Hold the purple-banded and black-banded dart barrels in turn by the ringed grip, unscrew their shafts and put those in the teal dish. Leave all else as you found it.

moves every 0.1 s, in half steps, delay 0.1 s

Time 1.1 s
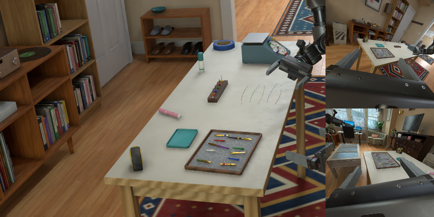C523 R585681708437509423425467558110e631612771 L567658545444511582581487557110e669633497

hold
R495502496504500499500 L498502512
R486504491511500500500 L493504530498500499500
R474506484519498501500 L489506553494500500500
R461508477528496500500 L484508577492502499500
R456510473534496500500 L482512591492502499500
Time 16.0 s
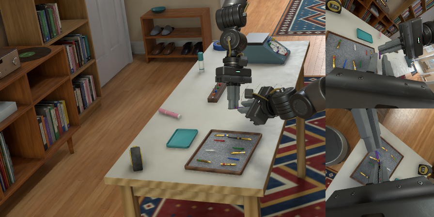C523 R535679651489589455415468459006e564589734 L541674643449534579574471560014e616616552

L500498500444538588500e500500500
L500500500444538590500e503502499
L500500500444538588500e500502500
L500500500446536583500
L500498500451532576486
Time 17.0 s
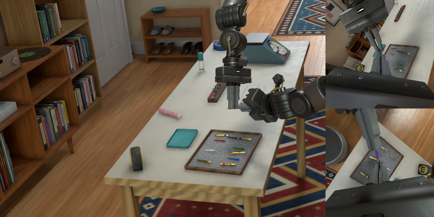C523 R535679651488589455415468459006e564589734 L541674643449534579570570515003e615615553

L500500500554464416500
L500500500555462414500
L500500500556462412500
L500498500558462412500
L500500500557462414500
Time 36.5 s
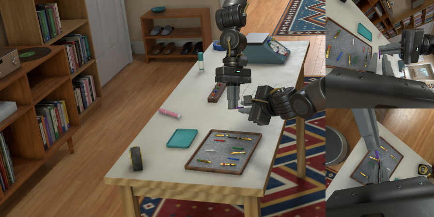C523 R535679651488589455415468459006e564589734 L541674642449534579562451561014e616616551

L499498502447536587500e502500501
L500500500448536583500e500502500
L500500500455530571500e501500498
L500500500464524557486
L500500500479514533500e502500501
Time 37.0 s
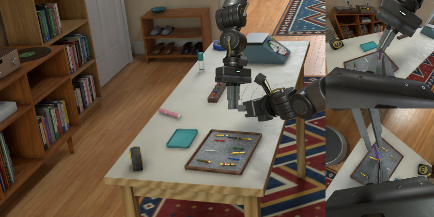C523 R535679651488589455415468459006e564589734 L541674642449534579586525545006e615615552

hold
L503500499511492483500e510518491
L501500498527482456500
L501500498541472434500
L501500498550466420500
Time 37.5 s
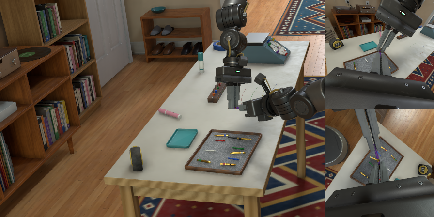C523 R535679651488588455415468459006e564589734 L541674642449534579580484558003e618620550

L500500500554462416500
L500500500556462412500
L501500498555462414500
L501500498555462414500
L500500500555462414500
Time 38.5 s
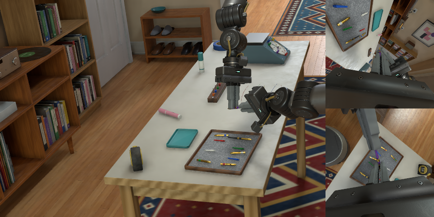C523 R535679651488588455415468459006e564589734 L541674642449534579435425490003e629637555

L503500499555462414500
L501500498555464414500
L500500500555464414500
L500500500556462412500
L500500500555462414500
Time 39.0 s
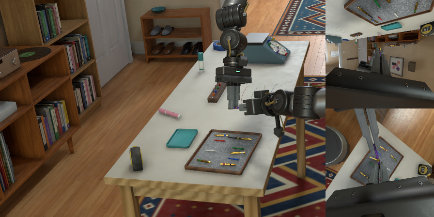C523 R535679651488589455415468459006e564589734 L541674642449534579416500446003e633643563

L500500500554462416500e511510523
L503500499555462414500e505504510
L501500498556464412500e501500503
L501500498555464414500e499502502
L501498498555464414500e501500496
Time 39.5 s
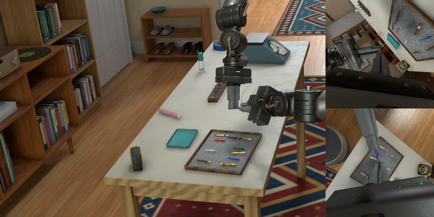C523 R535679651488589455415468459006e564589734 L541674642449534579471580447003e635645566

L503498499555462414500e502500494
L503498499554462416500e503502497
L503498497546468427500e502502501
L501498496537476445500e499502497
L501498498522488470500
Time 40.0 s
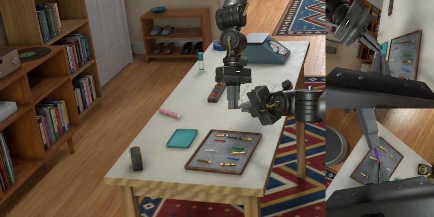C523 R535679651488589455415468459006e564589734 L542674642449534579547588493003e635645565

hold
L500498500501500498500
hold
R500502500
R494510504506496500500 L505496491
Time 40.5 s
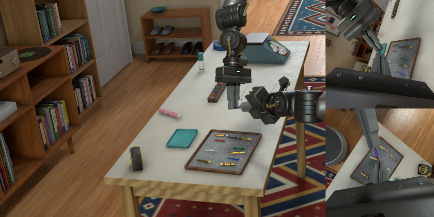C523 R535679651488589455415468459006e564589734 L542674642449534579549587494003e635645565

R488522510513492500500 L513492481
R479536516519486501500 L520488469
R472548519525482501500 L522486463
R466554522530478500500 L521488467
R466556524532478501500 L515490476500500500500
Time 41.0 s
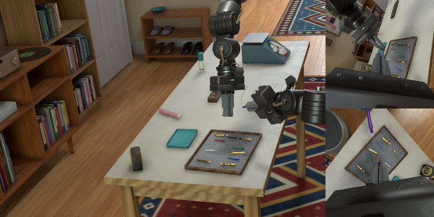C523 R529690655493595471422477442006e558591722 L546671634449534579549587494003e640649559

R465558526532478499500 L507494488
R464560527531478496500 L503498497
R467566526529478496500
R471572521525480496500
R481566512516488497500
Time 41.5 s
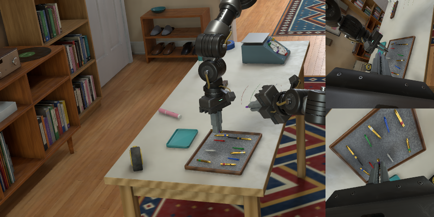C523 R520707662500600496435497424006e553598699 L547670633449534579549587494003e641650558

R493554506508494501500
R499538502
R499526502
R501514503
hold
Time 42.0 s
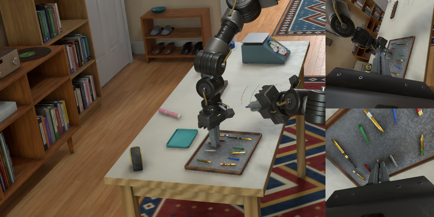C523 R519717663500600500437500422006e554605693 L547670633449534579549587494003e641650558

hold
hold
hold
R501498498500500500513
hold
hold
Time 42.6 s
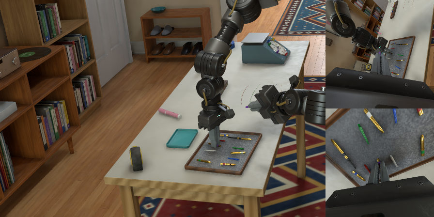C523 R519717663500600500437500422016e554605693 L547670633449534579549587494003e641650558

R500500500
R500490500
R500472500
R503448497496504501500e492456529
R514428490489508500500
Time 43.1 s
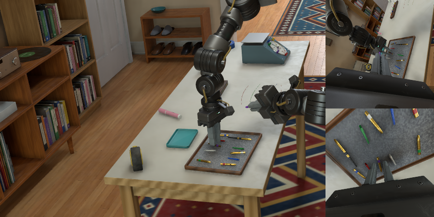C523 R520709662499600498436498423019e553600696 L547670633449534579549587494003e641650558

R525420484482514502500
R532430478475520504500
R536440473471522504500
R536444471471522502500
R536444471470522502500 L496502505
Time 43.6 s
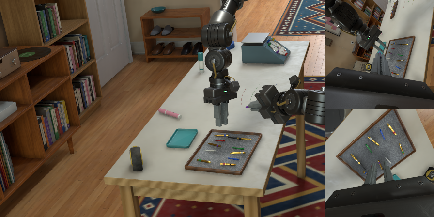C523 R527693656494597478425481437019e556590717 L547670633449534579549587494003e641650558

R536444471468522499500 L488506515
R540444468471520498500 L484510526
R542444460473518499500 L483512530
R538452454479514499500 L486510520
R530468458 L495504509
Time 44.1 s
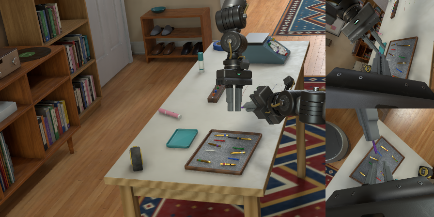C523 R538677646488589455415468459019e562589731 L543673639449534579549587494003e637647563

R524482464 L498500499
R517490472498500499500
R511494483
R504496495500500500500
hold
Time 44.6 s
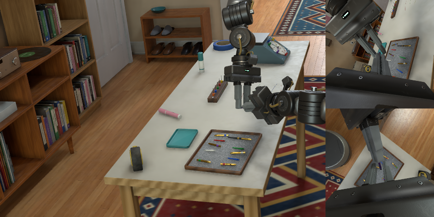C523 R542675641488588455415468459019e561588728 L543673639449534579549587494003e637647563

R501500498
R501500498500500500481
hold
hold
hold
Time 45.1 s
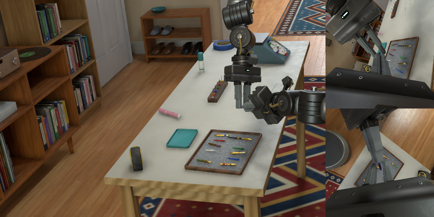C523 R542675641488588455415468459005e561588728 L543673639449534579549587494003e637647563

hold
hold
R501500498
hold
hold
L502500501500500500511
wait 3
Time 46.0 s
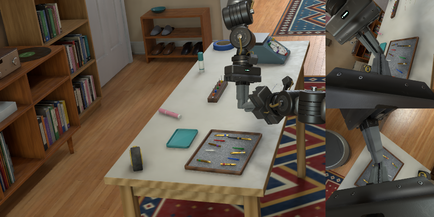C523 R542675641488588455415468459005e561588728 L543673639449534579549587494013e637647563

R499500502 L501498498
R490506516 L507494488
R477514534502500501500 L515490478
R457526554509500503500 L519488473
R442536566517500506500e498494499 L518488475499502504500e513508471
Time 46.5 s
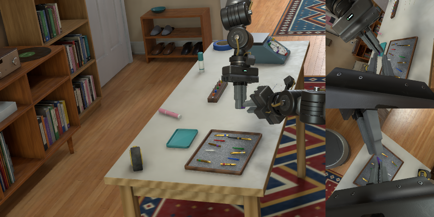C523 R536678647488590457415468458005e562589731 L546671635449534579549587494014e640649560

R430542575524500509500 L509494482485510524500e503500467
R426542575528500510500 L502498494470520547500
R422542578531500509500 L498498499458530568500
R422542580533500510500 L500500500449536581500
R422542580533500510500 L500500500444538588500
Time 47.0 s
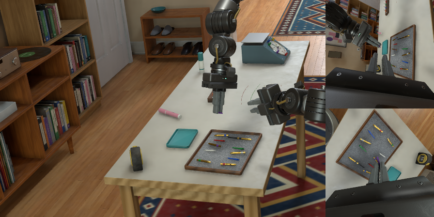C523 R518688666481596477417472451005e559589725 L547670633449534579509594466014e639647551

R422542578531500509500 L501500498444538590500
R423542576531500509500 L501500498444536588500e481472463
R425546577531500509500 L500500500444538588500
R433556567527500508500 L500498500444538588500
R447566553523500506500 L501500498444536588500
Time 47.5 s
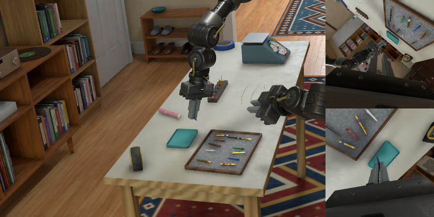C523 R496702688474596506419481444005e555596710 L547670633449534579426529440014e634639542

R470564529515500506500 L503500499444536588500
R490554511 L502498501444538588500
R499540502 L502498501442538588500e473458480
R500528500 L500500500444538588500
R501514498 L500500500444538588500
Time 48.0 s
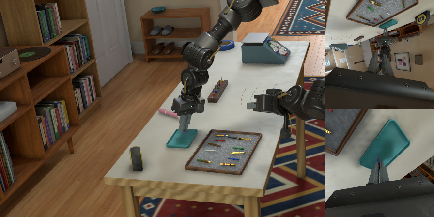C523 R492715692472595512420483443005e556608700 L547670633449534579425438478014e628630537

L500500500449534581500
R501500498 L500498500469520550500
L503498499487508519500
hold
L500500500500500500500
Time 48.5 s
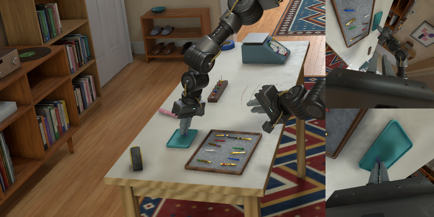C523 R492716692472595512420483443005e556609700 L547670633449534579454412508014e625625536

hold
R500500500500500500510 L500500500
hold
hold
hold
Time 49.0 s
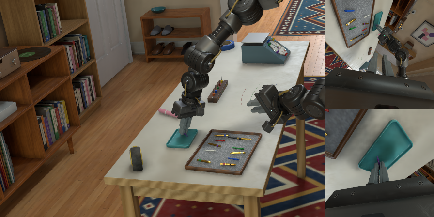C523 R492716692472595512420483443012e556609700 L547670633449534579454412508014e625626536

R500496500
R500480500 L500500500496502505500
R503460499500502500500 L501500498493504512500
R510446497496512501500 L503498499489508519500
R517444494492522499500 L503498497485510524500
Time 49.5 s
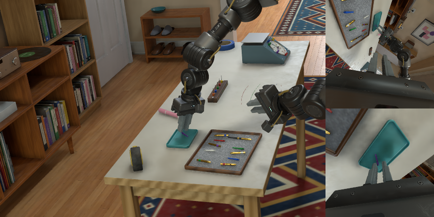C523 R492711691472595512419483444015e555602705 L547670633449534579459410512014e625625535

R522462491490530498500 L503498499481512527500e490480498
R526486486489534500500 L501500498481512529500
R528498487489536500500 L501500498483512530500
R528502489487538500500 L501500496481514529500
R528502487487538500500 L503498497481514529500
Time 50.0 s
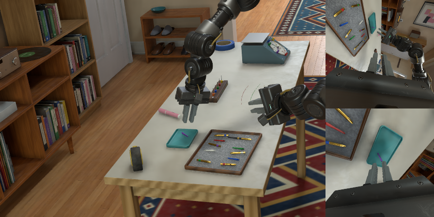C523 R499704688475596510405478476015e556599711 L548670632449534579489406533014e623621535

R528502487490536498500 L503498499481512529500
R526502486490536498500 L503500499481512529500
R526502486490538498500 L503498497482512532500
R528502489490536498500 L503500497483514530500
R528502489490536498500 L501498496481514529500
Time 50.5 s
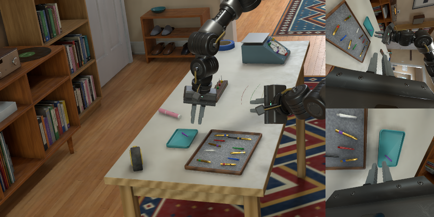C523 R506704685479597509403478508015e557601714 L548670631449534579516413547014e622617534

R528500489489538500500 L501498498481512529500e489478502
R528502487492538499500 L504500499481512529500
R528502487492536499500 L503498499481512529500
R526500486492536499500 L503500499483512530500
R528502487492538497500 L501498498483514530500
